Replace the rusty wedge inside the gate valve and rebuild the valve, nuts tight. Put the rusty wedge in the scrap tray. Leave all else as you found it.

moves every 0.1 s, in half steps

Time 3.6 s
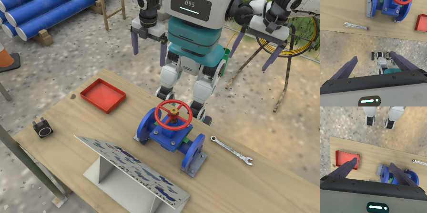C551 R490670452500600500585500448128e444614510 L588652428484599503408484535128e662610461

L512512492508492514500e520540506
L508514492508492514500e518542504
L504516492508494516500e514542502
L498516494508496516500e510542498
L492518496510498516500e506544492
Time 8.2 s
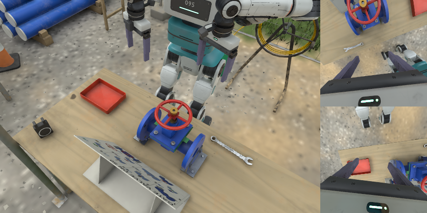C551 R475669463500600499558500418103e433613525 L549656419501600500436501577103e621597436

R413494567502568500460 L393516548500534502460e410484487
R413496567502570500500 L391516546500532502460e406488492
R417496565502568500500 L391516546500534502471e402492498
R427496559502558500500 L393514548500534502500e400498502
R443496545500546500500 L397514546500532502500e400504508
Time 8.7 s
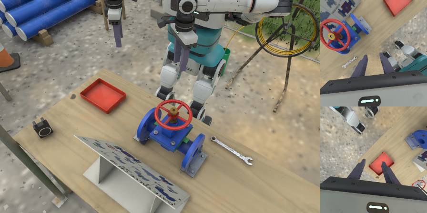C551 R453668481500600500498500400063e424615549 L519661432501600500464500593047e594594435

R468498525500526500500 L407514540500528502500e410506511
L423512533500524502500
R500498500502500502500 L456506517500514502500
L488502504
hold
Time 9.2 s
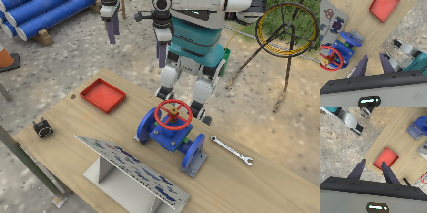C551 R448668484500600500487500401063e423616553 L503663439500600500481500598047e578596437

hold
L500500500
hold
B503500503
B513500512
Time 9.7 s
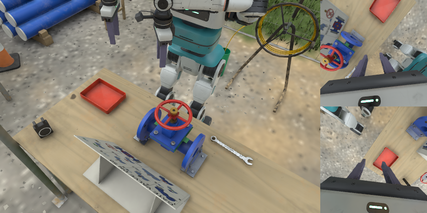C551 R449667483500600500488500401063e423616552 L503663438500600500480500598047e578596437

B528501525
B541501537
R500504492 L500504492 B551502545
B557503551
B559503553
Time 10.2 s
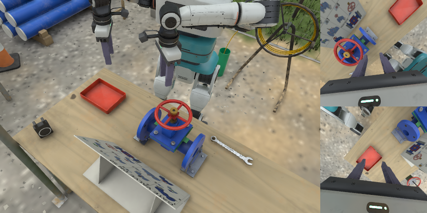C551 R448668443500600500504500400063e412616513 L509663408500600500465500594047e583596421

B557502552
B551502546
B542502538
B529501527
B515501515
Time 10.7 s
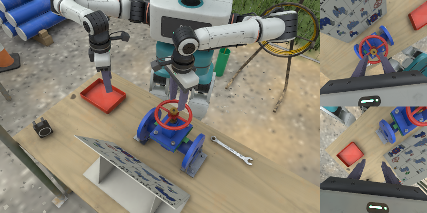C551 R452668408500600501518501402063e407616467 L518664382500600501451499587047e590596404

R498498506 L498498506
hold
hold
hold
L500500498
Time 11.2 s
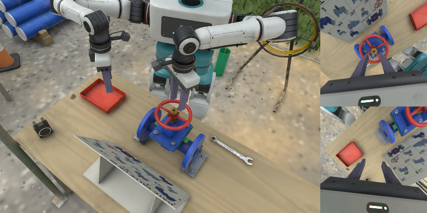C551 R453668408500600500518500402063e407616466 L518663382500600500451500587047e590596404

hold
hold
hold
L492518498500508500500
L484534496500514500500
L486542496500512500500
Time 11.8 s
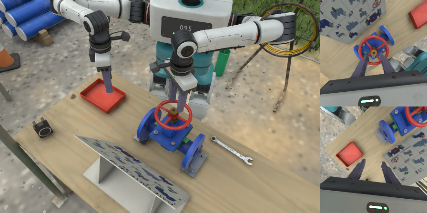C551 R453668408500600500518500402063e407616465 L516667382500600500456500590047e589598402

L494542498
L500536500
L500528500
L500516500
L500504500500500500460
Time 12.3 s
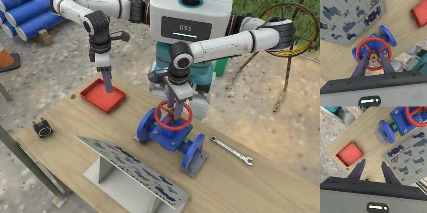C551 R452668408500600500518500402063e407616465 L516675382500600500458500591047e588602400

L500500500500500500460
L500500500500500500460
hold
L500500500500500500464
hold
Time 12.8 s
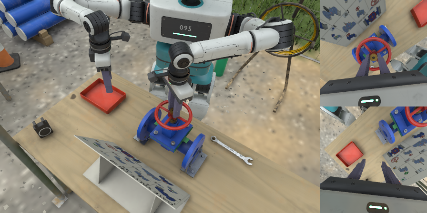C551 R452668408500600500518500402063e407616465 L516675382500600500458500591029e588602400

L500500500500492500500
L500500500500450500500e496484510
L500500500500406500500
L500500500500386498500e490472516
L502500500500380500500
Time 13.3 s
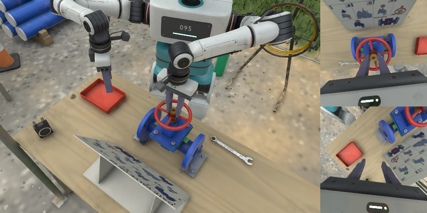C551 R453667408500600500518500402063e407616465 L515675382500600500410500543029e587597403

L502500500500380500500e490470520
L500500500500382500500
L500500500500382498500e482472524
L500500500500382500500
L500500500500382500500e482470526
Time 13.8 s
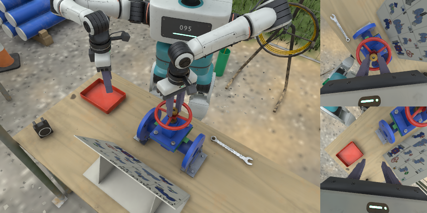C551 R452668408500600500518500402063e407616465 L516675382500600500422500437029e584590409

L500500500500382500500
L500500500500382500500
L500500498500382500500e490490512
L500500498500382500500e496496506
L500500498500382500500e500500502
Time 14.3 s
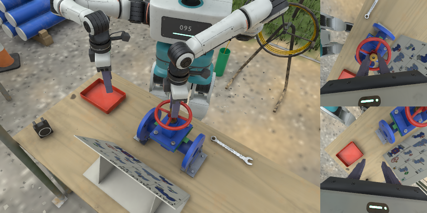C551 R452668408500600500518500402063e407616465 L516675382500600501523501403029e580585413

L500500500498382500500e504502496
L500500500498382498500e504504494
L500500498500382500500
L502500498500380500500e496494508
L500500498498380498500e498498502
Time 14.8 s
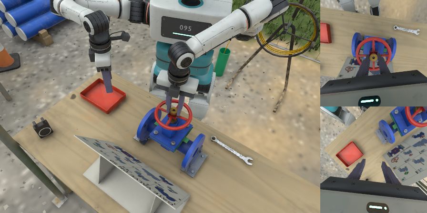C551 R452668408500600500518500402063e407616465 L516675382500600500598500479029e580585414

L500500498498382498500e502502498
L502500498500382500500e504504496
L502500500500382500500e502502500
L500500500500382498500e494496506
L500500500500390498500e494496504
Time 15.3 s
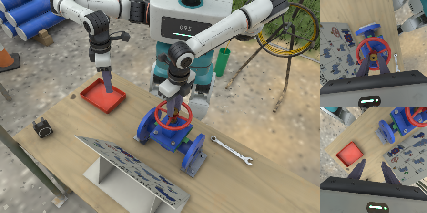C551 R453668408500600500518500402063e407616465 L516675382500600500570500571029e580585413

L500500500500430498500
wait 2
L500500500500500500500
hold
L502500500500500500510
L500500500500500500509
hold
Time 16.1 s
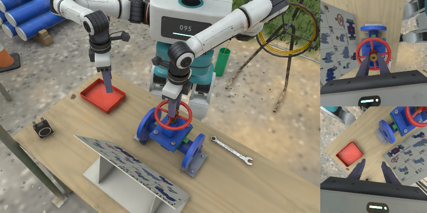C551 R452668408500600500518500402063e407616465 L516675382500600500546500589029e580585414

hold
hold
L500500500
L500500500500508500500e508508492
L500500500500548500500e522526472
L500500500500590500500
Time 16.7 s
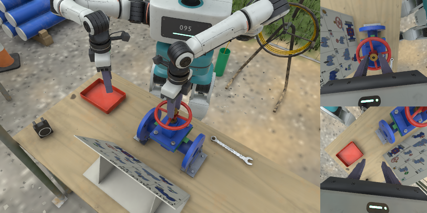C551 R452668408500600500518500402063e407616465 L516675382500600500559500581038e582587411

L502500498500608500500
L500500500500610500500
L500500500500610500500
L500500500500612500500
L500500500500612500500
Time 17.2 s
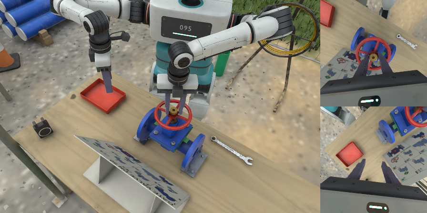C551 R452668408500600500518500402063e407616465 L516675382500600500600500490038e586595404

L500500500500612500500
L500502500500612500500e508520488
L500500500500610500500
L500500500500610500500
L500500500500612500500
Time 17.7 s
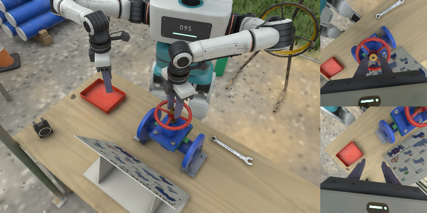C551 R452668408500600500518500402063e407616465 L516675382500600500541500409038e588602400

L500500500502612500500
L500500500500612500500e504520490
L500502500500612500500
L500500500500612500500
L500500500500612500500e500514494
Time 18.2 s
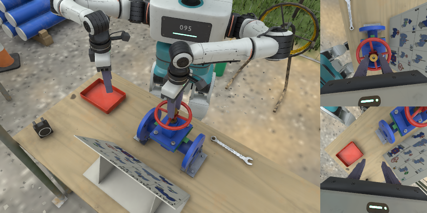C551 R452668408500600500518500402063e407616465 L516675382500600500440500420038e589608397

L500500500500612500500e500504498
L500500500500610500500
L500500500500610500500
L500502500500612498500
L500500500500604498500e496512496
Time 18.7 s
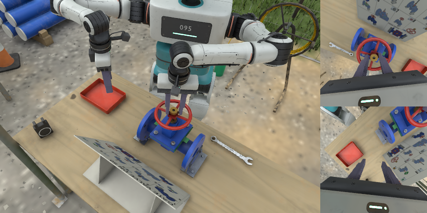C551 R453668408500600500518500402063e407616465 L516675382500600500400500502038e590612395

L500500502500564500500
L500500500500524500463
L500500500500504500500
hold
hold
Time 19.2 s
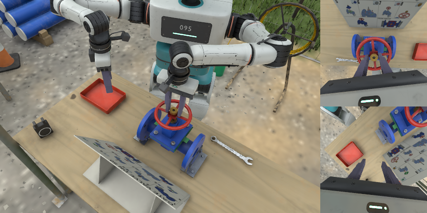C551 R452668408500600500518500402063e407616465 L516675382500600500409500541029e590613395

hold
hold
L500500500500492500500
L500500500500450500500
L500500500500406500500
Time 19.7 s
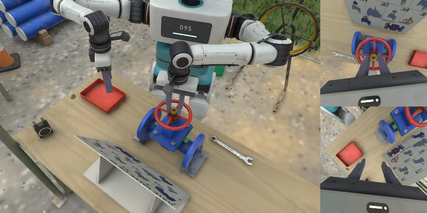C551 R452668408500600500518500402063e407616465 L516675382500600500401500516029e590612395

L500500500500386500500e498478508
L500500500500382500500
L500500498500382500500
L500500498500382500500
L500500500500380500500e498474512
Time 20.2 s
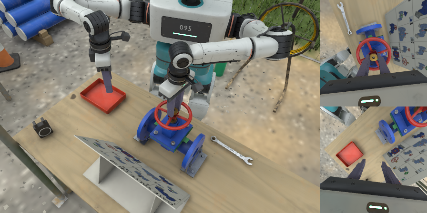C551 R453668408500600500518500402063e407616465 L516675382500600501442501419029e589607397

L500500500498380500500
L500500500498382500500
L502500498500382500500
L502500498500382500500e494472514
L500500498498382500500
